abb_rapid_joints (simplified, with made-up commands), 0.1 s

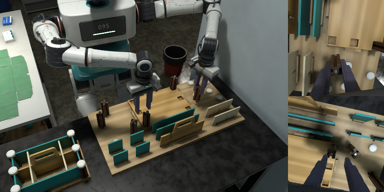R joints 102 -3 -101 74 -75 82 -113, 448 79 152, 0 0 -100, 15 -99 0, 44. L joints 117 74 -121 110 -85 83 -35, 406 384 127, 1 0 -100, -94 -35 -1, 25. Torso joints 298. Base. Camera 1124 -184 986, -64 25 -72, 34 94 2
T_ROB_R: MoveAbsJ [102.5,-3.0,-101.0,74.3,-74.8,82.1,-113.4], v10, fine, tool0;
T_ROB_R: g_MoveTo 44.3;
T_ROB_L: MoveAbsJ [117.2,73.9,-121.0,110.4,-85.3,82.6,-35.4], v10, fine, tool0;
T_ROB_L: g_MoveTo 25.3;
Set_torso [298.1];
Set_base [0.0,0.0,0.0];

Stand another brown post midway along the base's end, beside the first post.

T_ROB_R: MoveAbsJ [103.9,5.5,-100.3,85.6,-75.5,82.4,-117.3], v500, fine, tool0;
T_ROB_L: MoveAbsJ [117.5,74.6,-119.8,118.2,-85.1,83.8,-36.0], v400, fine, tool0;
T_ROB_L: g_MoveTo 0.3;
